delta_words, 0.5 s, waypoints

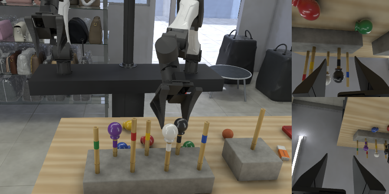R -296 221 782, 13 60 -79, 99 0 16, 58. L 93 351 602, 15 62 -77, 96 9 26, 65. Camera 1252, 2 41 91, 100 -5 0

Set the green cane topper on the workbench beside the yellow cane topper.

R right 0 tipaway 0 L right 48 down 37 away 6 tipaway 8 ccw 9 tipright 2
